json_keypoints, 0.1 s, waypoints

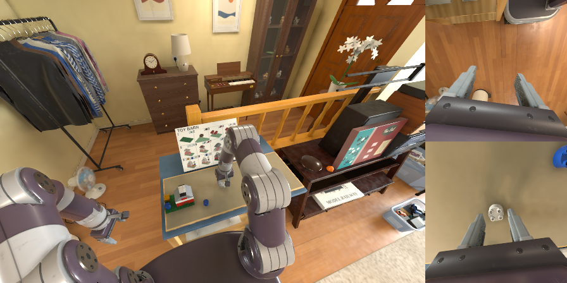R 435 -219 53, 0 0 -100, 1 100 0, 46. L 322 328 101, -1 0 -100, -96 27 1, 76. Base. Camera 21 -24 821, 69 -21 -69, -29 -96 0
{"right": {"points": [434.1, -219.1, 172.9, 434.2, -252.1, 52.9, 434.8, -186.1, 52.9]}, "left": {"points": [322.5, 328.0, 220.6, 275.3, 340.6, 100.9, 368.2, 314.9, 100.3]}, "base": [0.0, 0.0, 0.000]}

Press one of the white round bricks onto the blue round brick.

{"right": {"points": [433.6, -219.2, 157.1, 433.7, -252.5, 37.2, 434.4, -186.5, 37.0]}, "left": {"points": [322.2, 328.2, 220.5, 275.2, 340.9, 100.7, 368.2, 315.1, 100.3]}, "base": [0.0, -0.1, 0.000]}
